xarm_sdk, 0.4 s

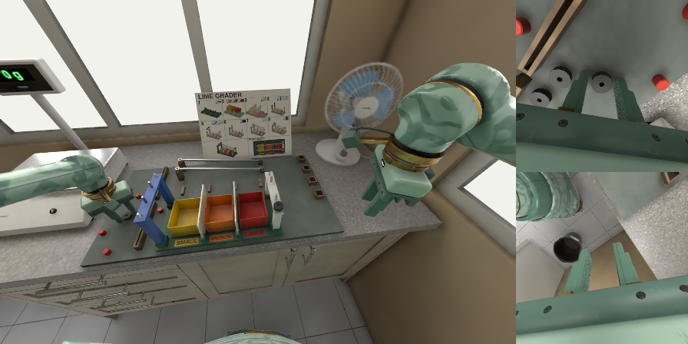R 353 -223 234, 1 0 -100, 97 -24 1, 31. L 421 457 29, 0 0 -100, -64 77 0, 35. Base. Camera 127 4 533, 72 3 -69, 4 -100 0
right.set_servo_cartesian([352.9, -222.6, 233.6, 179.7, -0.2, 76.4])
right.set_gripper_position(237)
left.set_servo_cartesian([420.5, 456.8, 28.8, -179.7, 0.0, -139.9])
left.set_gripper_position(274)
base.move(0.0, 0.0, 0.0)

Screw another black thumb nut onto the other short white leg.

right.set_servo_cartesian([353.0, -222.6, 233.5, 179.7, -0.2, 76.4])
left.set_servo_cartesian([420.7, 456.8, 33.7, -179.7, 0.0, -139.9])
left.set_gripper_position(1)
